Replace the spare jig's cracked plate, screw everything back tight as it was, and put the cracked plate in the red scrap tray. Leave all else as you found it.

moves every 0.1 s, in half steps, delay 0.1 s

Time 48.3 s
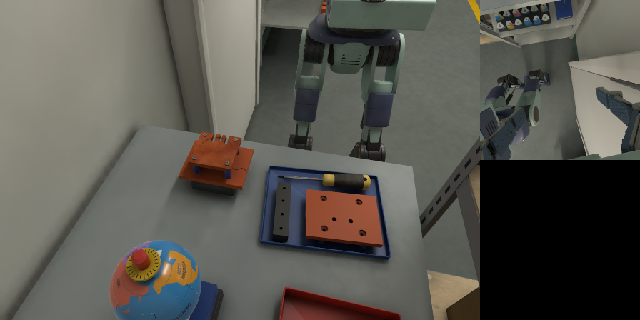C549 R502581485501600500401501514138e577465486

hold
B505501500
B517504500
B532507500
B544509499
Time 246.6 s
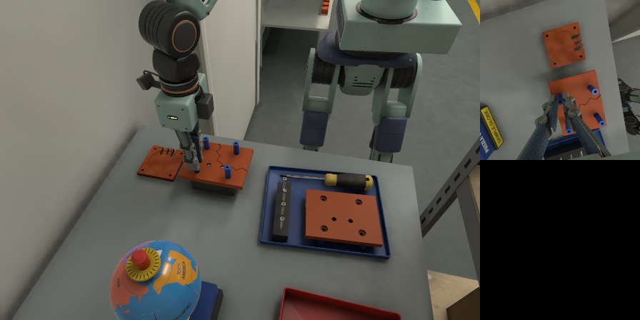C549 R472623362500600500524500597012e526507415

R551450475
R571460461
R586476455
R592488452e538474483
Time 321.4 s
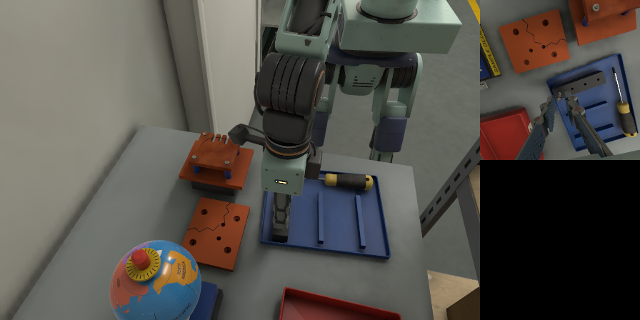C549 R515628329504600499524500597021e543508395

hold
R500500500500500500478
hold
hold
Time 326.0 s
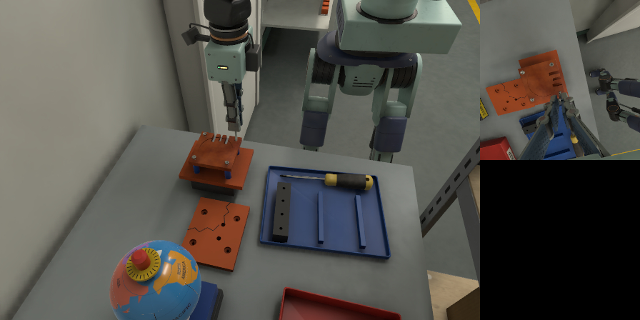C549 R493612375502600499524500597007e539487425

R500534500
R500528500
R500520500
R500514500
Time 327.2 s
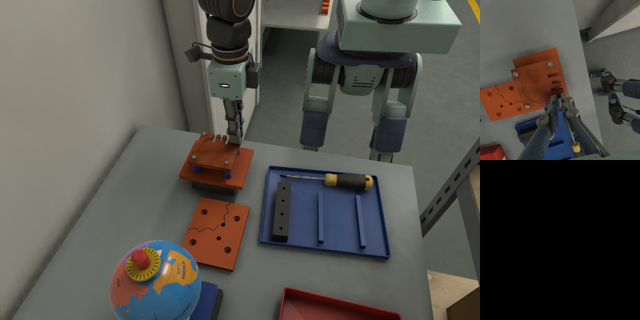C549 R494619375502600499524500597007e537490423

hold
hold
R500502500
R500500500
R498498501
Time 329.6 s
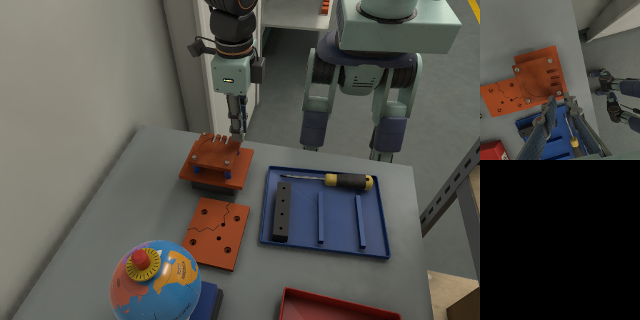C549 R499614373502600501523498597021e540487423

R593496470509496498500
R602504468509496498500
R600510469507498499500
R602514468507496499500
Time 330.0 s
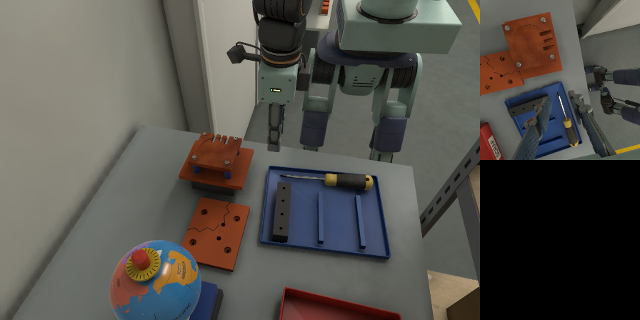C549 R520615366502600507520492598039e550484417

R600518469507496499500
R600524469508496497500
R594528471508496497500e522516460
R591534474507496499500e521520458
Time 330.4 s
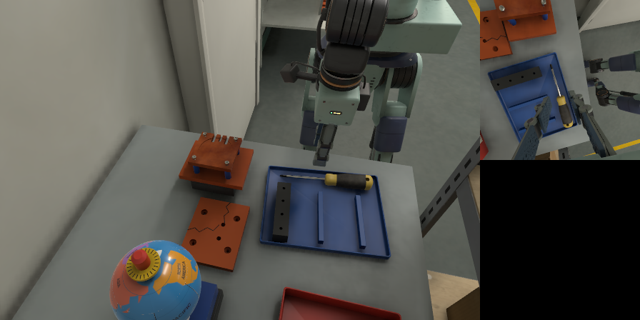C549 R542620360503599514517486598040e557486408

R576538480507498499500e521522458
R555538489504498499500
R529532495502498499500
R510522500
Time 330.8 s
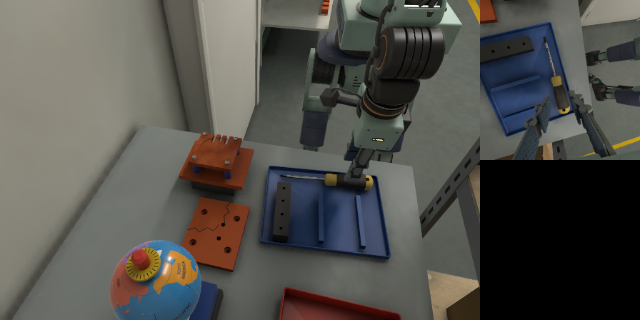C549 R554628357502598518515482597040e561491400

R501510502
hold
R500500500
hold
hold
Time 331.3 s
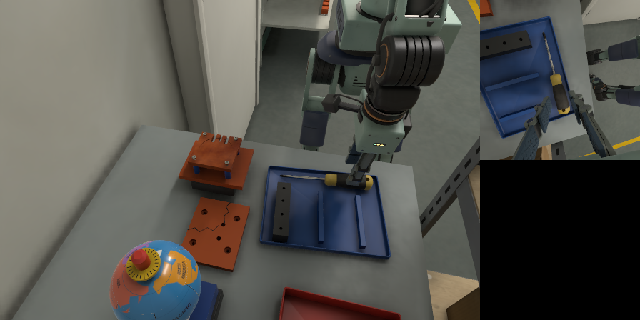C549 R555629357503598517515482597040e561491399

R502508503
R503516508502502499500
R505526509
R505534506500502500500
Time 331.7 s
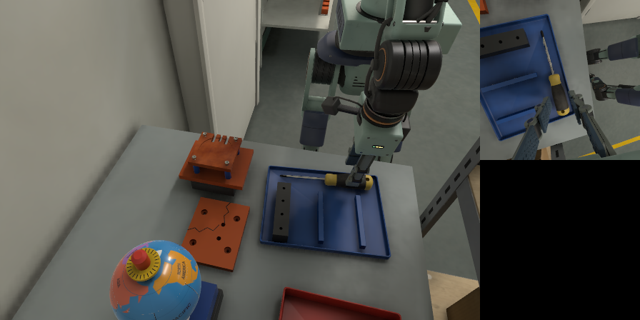C549 R555632358503598518516482597040e560493398

R502534503
R501532502
R500522500
R500514500
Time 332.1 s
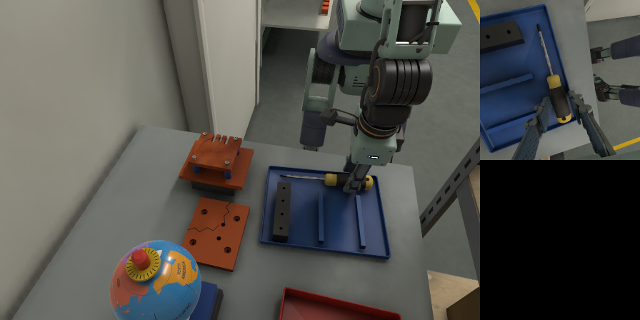C549 R556639359503598518516482597040e560497394

R500508500
hold
hold
R500500500500500500489
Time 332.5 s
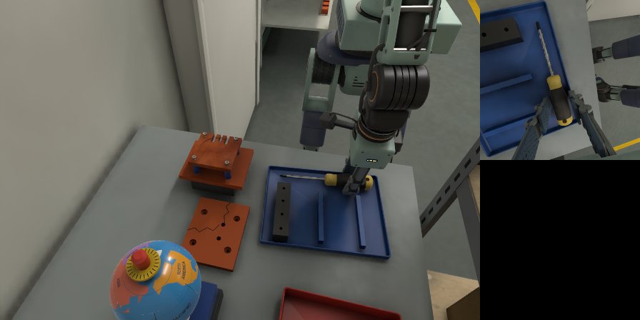C549 R556640359503598518516482597040e559497394

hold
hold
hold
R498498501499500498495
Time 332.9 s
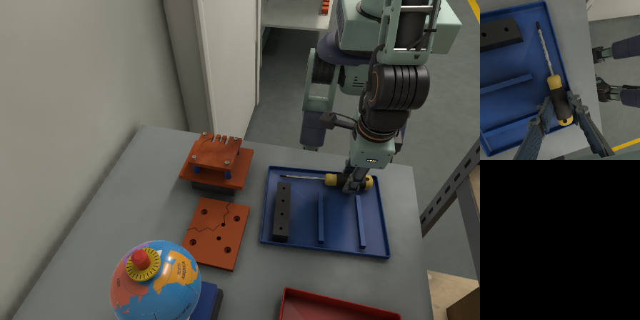C549 R556640359503598518516482597031e559497394

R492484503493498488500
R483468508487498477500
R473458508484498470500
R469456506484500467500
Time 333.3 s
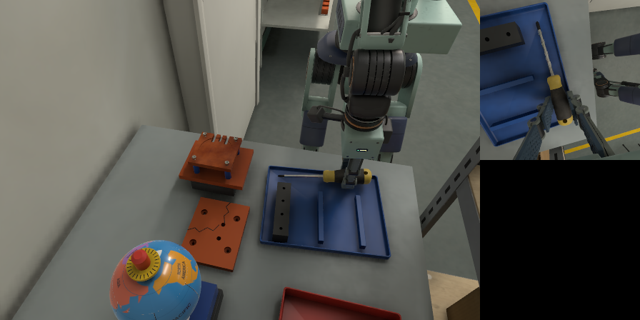C549 R553634360517598510513488598031e548494404

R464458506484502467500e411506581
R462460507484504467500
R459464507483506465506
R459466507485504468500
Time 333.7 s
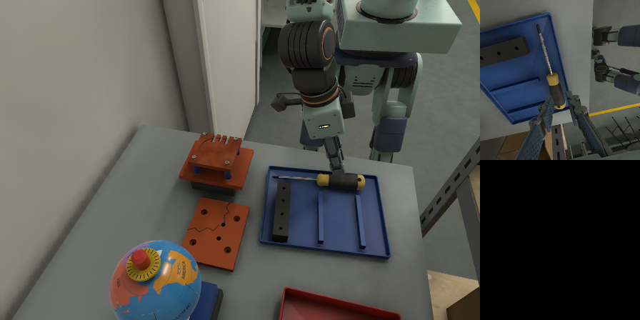C549 R545625361541591497514497599028e531497421

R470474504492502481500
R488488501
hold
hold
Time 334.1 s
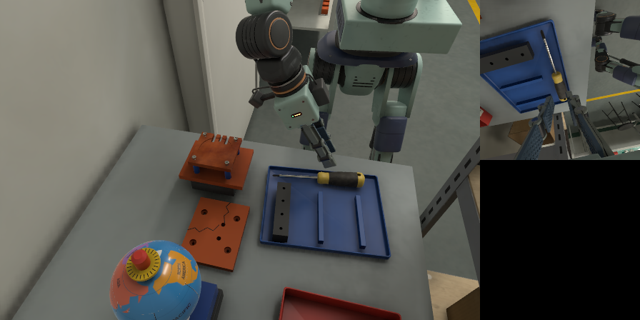C549 R541621361549587493515500599028e526499426

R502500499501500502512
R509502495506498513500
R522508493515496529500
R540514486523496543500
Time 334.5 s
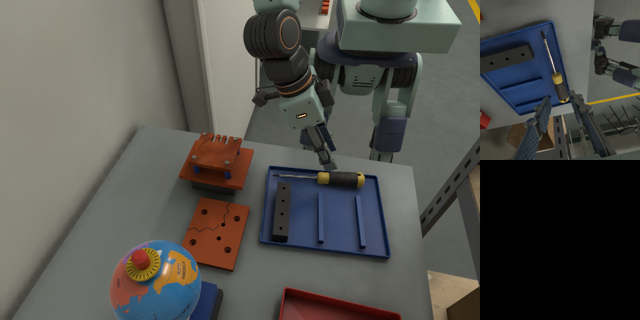C549 R543622361540592498513496599040e532495420

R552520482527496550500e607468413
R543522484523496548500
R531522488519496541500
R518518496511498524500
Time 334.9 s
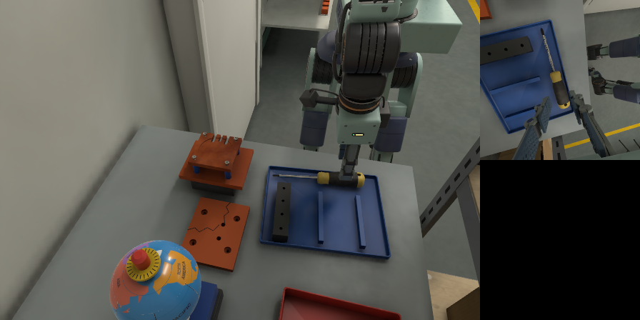C549 R552627358507598516514483598040e554491403

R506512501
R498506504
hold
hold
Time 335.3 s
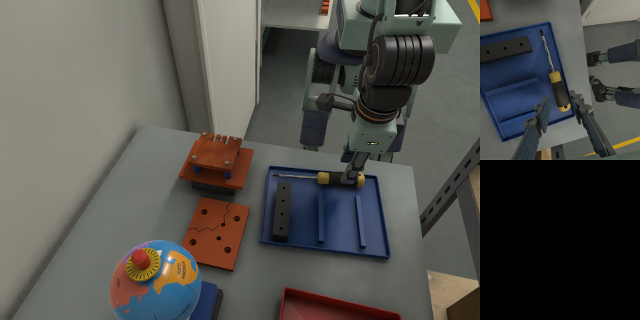C549 R552629358503598518514482597040e556492401

R502500499
hold
hold
R498508504500498500500
R496516511
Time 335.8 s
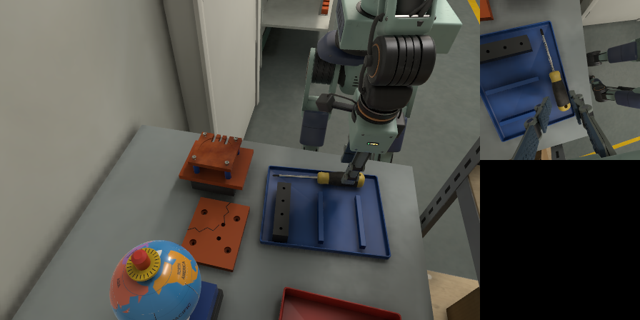C549 R552630358503598518514482597040e556492401

R494524512
R496530508
R498534504
R500532503
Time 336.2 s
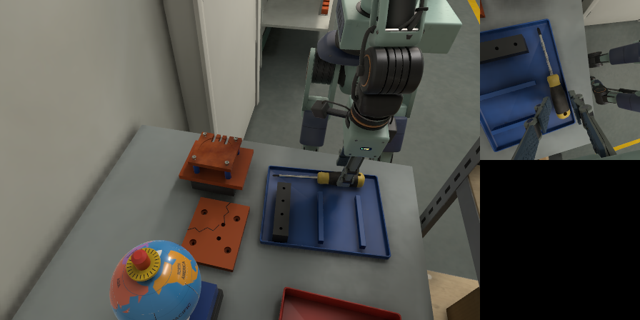C549 R551636360503598518514482597040e555495398

R500524500
R500514500
R500506500
R500504500
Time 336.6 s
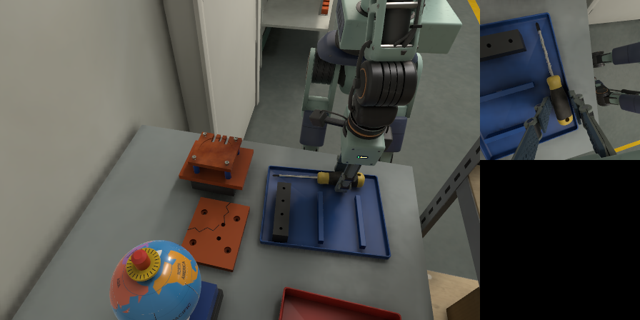C549 R551640360503598518514482597040e555497396

hold
hold
R500500500500500500490
hold
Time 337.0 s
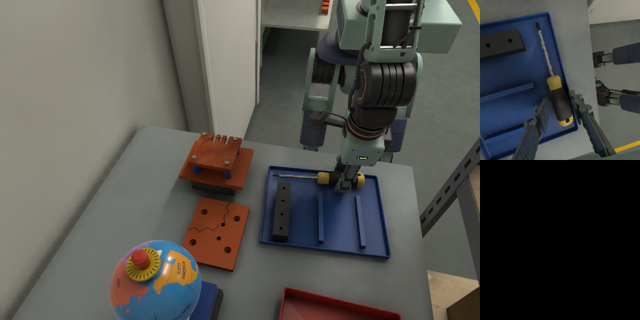C549 R551640360503598518514482597037e554498396

hold
hold
R500496500499500498500
R494484499494502489495
R489470499490502477500
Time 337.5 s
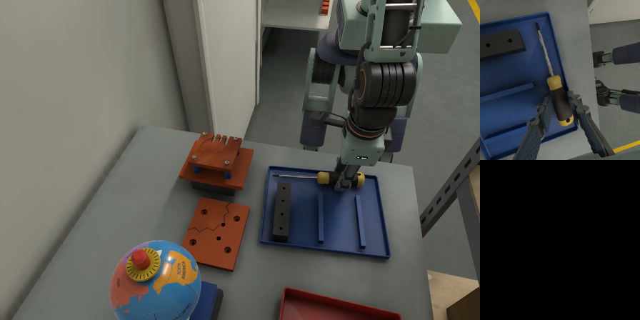C549 R552639360504598517513482598033e552497398

R481460502485502468500
R477456503482504468500
R475458504482504468500e419506582
R474460505483504465500e421518580
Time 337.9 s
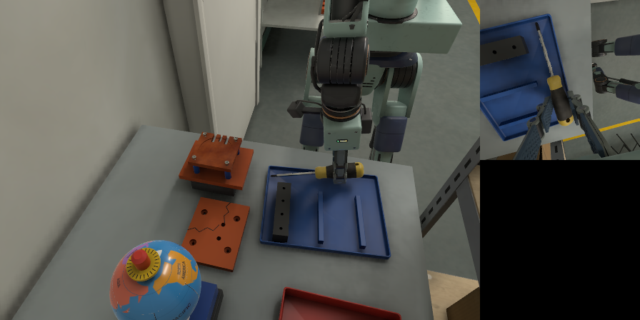C549 R548631361526596505513491599033e536496414

R469464506484504464500e427528575
R468464505485504468500
R471468505491504482500
R475472504498502497500
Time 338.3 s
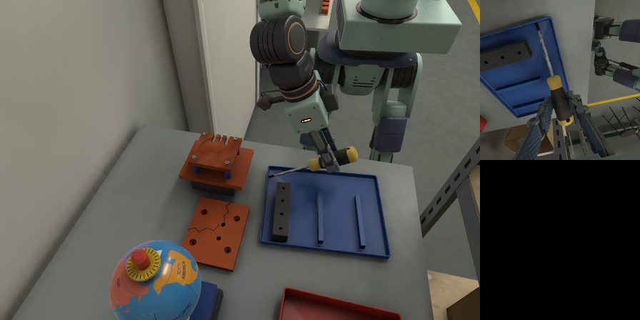C549 R541622362549587493515500599033e524500428

R477468503502500509500
R471462505504500518500
R465460507503500520500
R459460507503500520500
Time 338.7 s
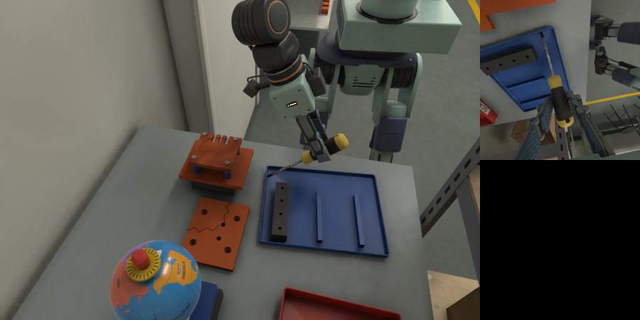C549 R535615363542590493515500599033e530493430

R454462506503500523500
R451466506505500526500
R452474507505500526500
R449482507504500528500
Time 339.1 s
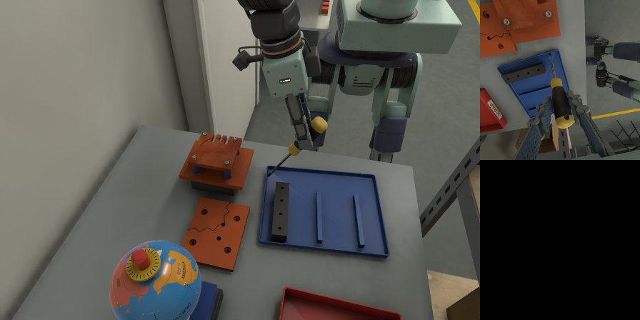C549 R525607364526596496515500599033e538486430

R449488507504500528500e526482497
R452494507504500528500
R461500505503500523500
R468506505503500520500
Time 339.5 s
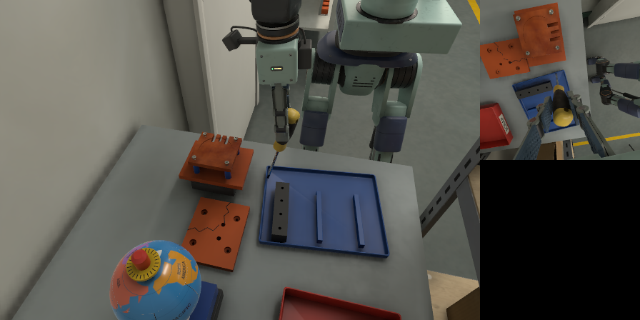C549 R515605365507600499515500599033e543482429

R482510504
R494510502501500504490
hold
hold
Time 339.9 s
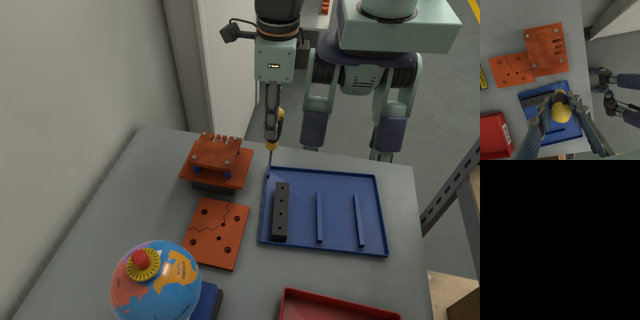C549 R511604366500600500515500599032e545482428

hold
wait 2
R501504502
R501494502
R501484502
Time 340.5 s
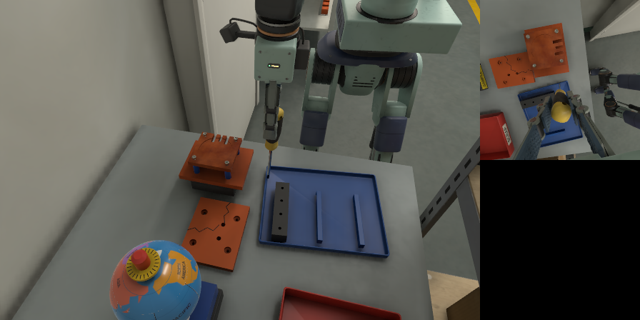C549 R511604366500600500515500599032e545481428

R503474500500496500500
R498472501500476500500
R492468503502452499500
R483464508502430499500e488498527
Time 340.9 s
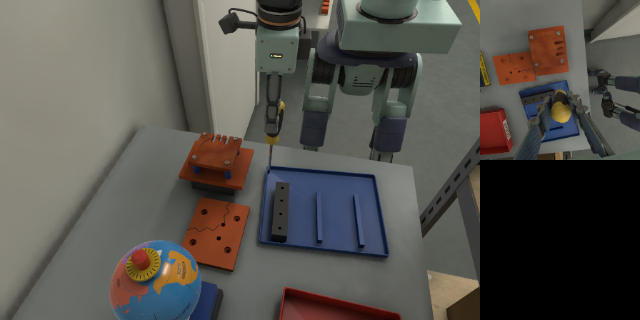C549 R511599366500600500502500600032e546480431

R477458510500416500500e485498532
R476458514501412502500e485500532
R473460514501412502500
R472460512503408500500
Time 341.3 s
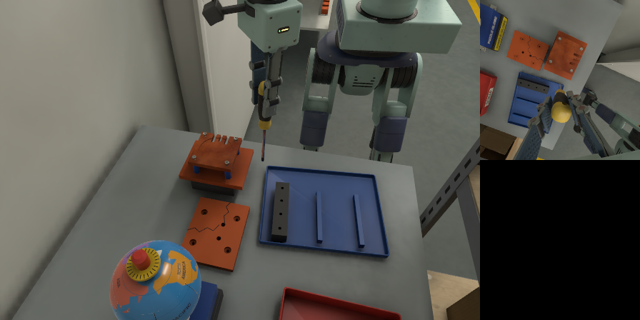C549 R506590369499600500443500582032e543479438

R472462512502412499500
R473466514502412499500
R471468515501410502500e478508530
R472472512501410502500
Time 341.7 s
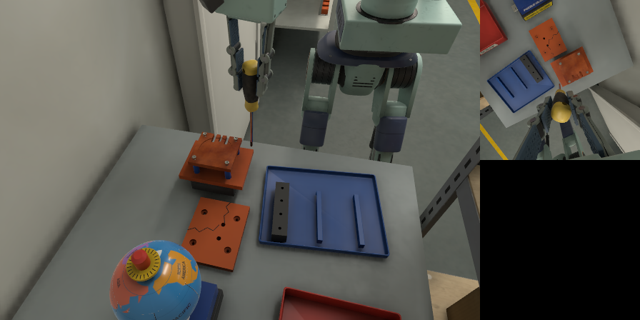C549 R500582372500600500404500528032e540481444

R473478514500410500500
R477486510500416500500
R483494508501424502500
R491504505501448502500
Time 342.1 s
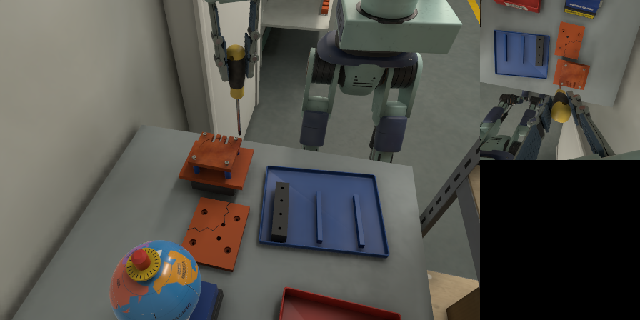C549 R494577374500600500407500463032e535484448

R497510502500470500500e483514508
R500508500500486500500
hold
hold
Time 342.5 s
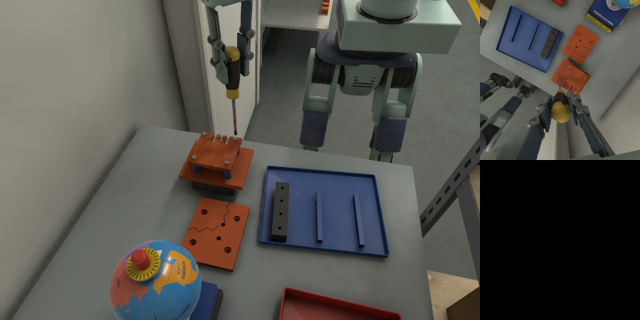C549 R493579375500600500417500445032e533485450

R499504498
R498510497
R498514497
R499514498500506500500
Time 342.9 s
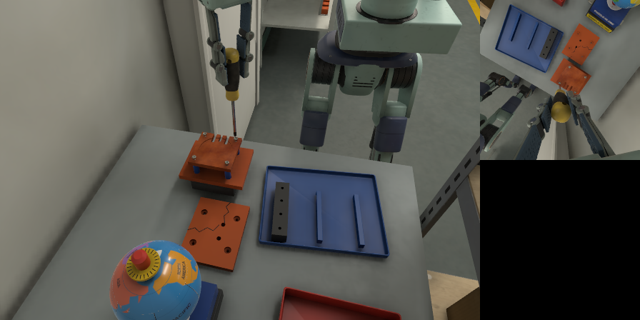C549 R493580374500600500417500445032e532486449

R498508501500542500500
R497508500500582500500
R497508500500600500500
R497508500500600500500e520486484
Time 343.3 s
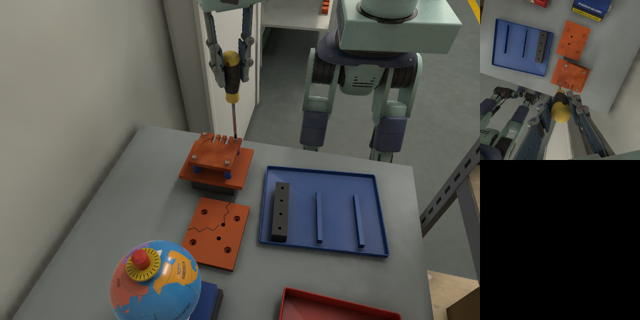C549 R493581374500600500401500483032e535484446

R497508502498600501500e517488486
R497508502498604501500
R498508501498602501500
R498508501498602501500
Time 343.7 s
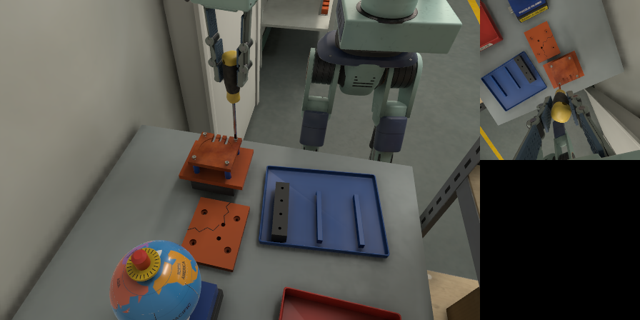C549 R493581375501600500417501556032e540481442

R498508501500602500500
R497508502498604501500e517492486
R500508503498604501500e517492489
R498508504498604501500e517492486
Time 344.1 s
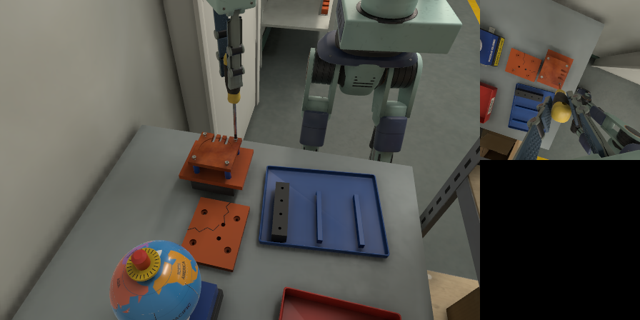C549 R493581375501600500480500598032e544479439

R500508503500600500500e519492485
R500508503501602502500e519494485
R502508503501602502500e519494485
R502508503500604503500e519492485
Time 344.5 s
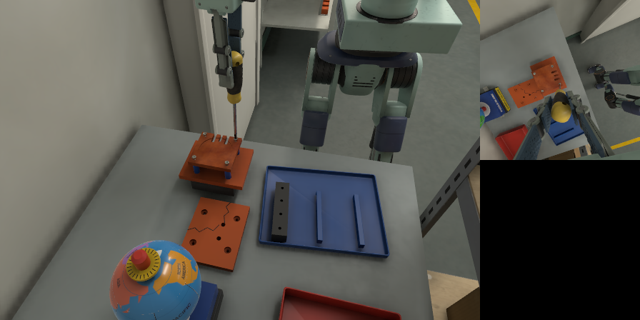C549 R493581376501600500553500585032e547478436

R502508503501602502500
R501508502500604500500
R503508500500604500500
R503508500501604502500
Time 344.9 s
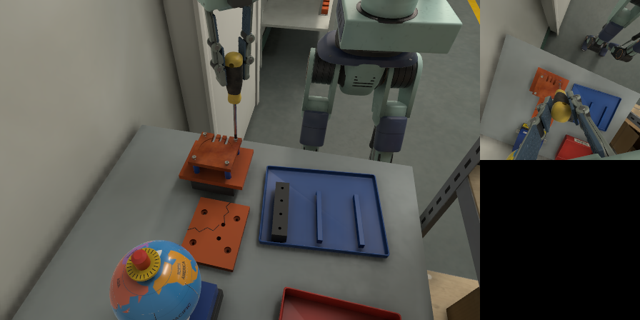C549 R493581376501600499597500524032e551477433

R504508499501604502500
R503506500500596500500e510500490
R500500500
R498492501502500499500
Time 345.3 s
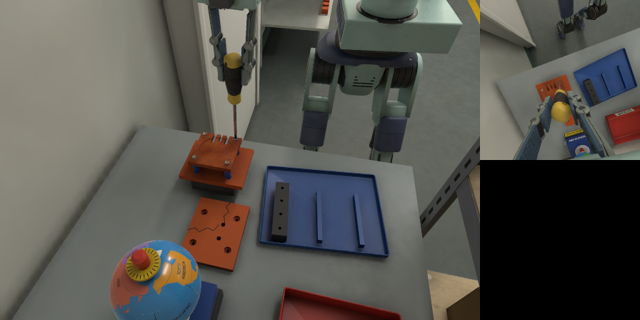C549 R494581375500600499590500456032e554476431

R500490503503448500500
R500496503501410502500
R497500502500392500500
R494500502500392500500e481504518
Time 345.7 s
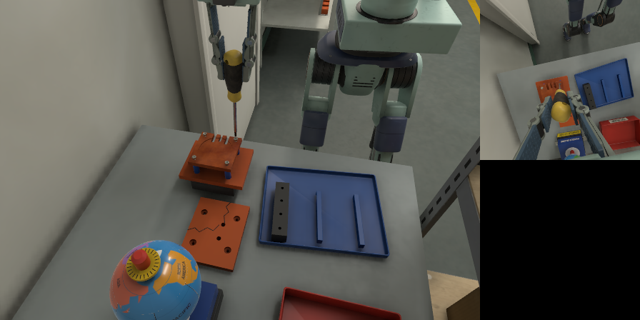C549 R494580376500600500600500502032e552476432

R494500499500392500500
R496498498501390502500
R498498497501390502500
R497500500502390499500e478506517
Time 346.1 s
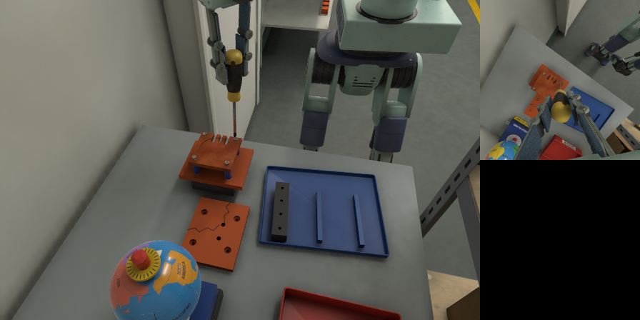C549 R493580376500600500566500575032e549477436

R497500500502390499500
R496500498500392500500
R499500496500392500500
R499500496501392502500e478510517
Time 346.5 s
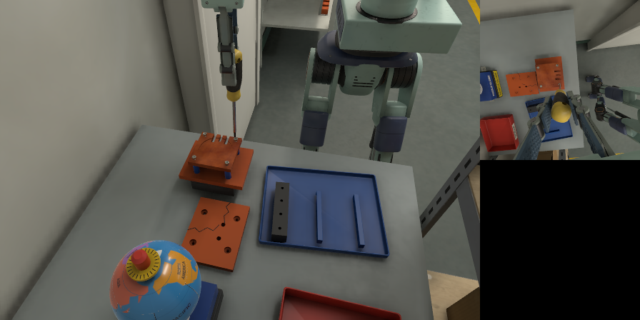C549 R492580375500600500488500599032e544479439

R499500496501392502500
R500500497500390500500
R503500498502392499500
R503500498503392500500e475514520
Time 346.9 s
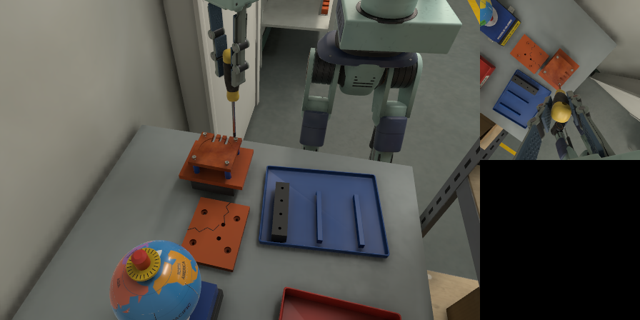C549 R492580375500600500419500558032e540481442

R502500496501388502500
R503500498500390500500
R504500499500390500500
R504500499500392500500e475518523
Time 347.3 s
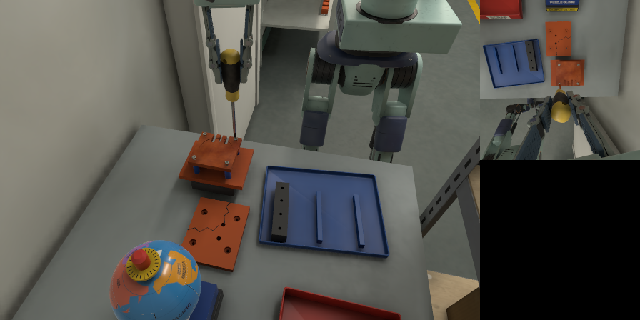C549 R493580374500600500403500478032e535484447

R504500502502392499500
R504500502501390502500
R504500502501390502500e473522524
R504500502500392500500
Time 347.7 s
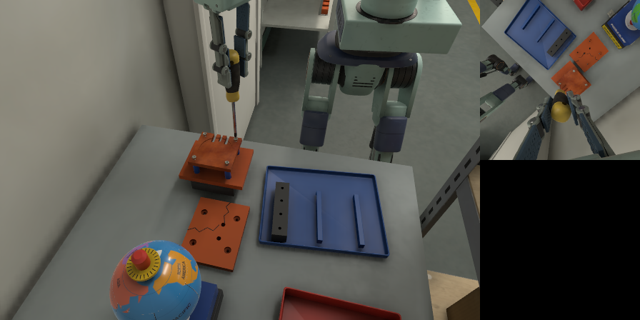C549 R494580374500600500451500413032e529488452

R500500503502390499500
R501500504501390502500e471530521
R501500504501390502500
R499500506500392500500
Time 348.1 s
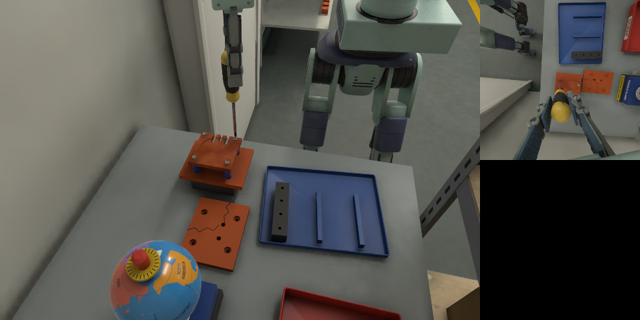C549 R494580375500600500532500405032e523495457

R500500503502390499500
R500502503503398500500e473536514
R500500503500436500500
hold
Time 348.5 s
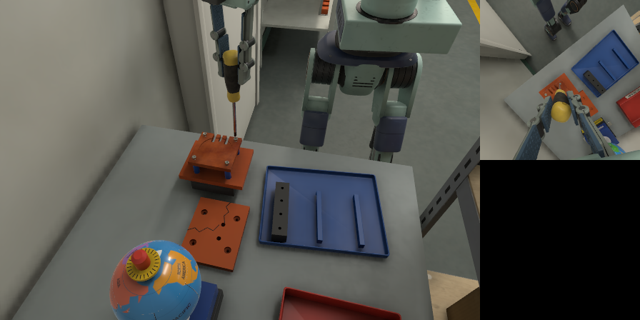C549 R494580375500600500589500454032e517501460

R500500500500498500500
hold
hold
R502500499500500500500
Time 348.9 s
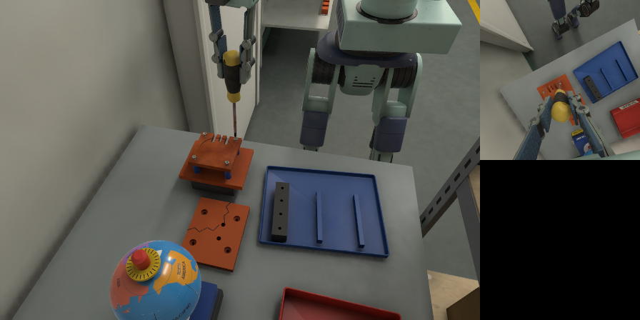C549 R494580376500600500590500457032e517501460

R502502496
R500508497
R499512498500506500500
R502508499500542500500
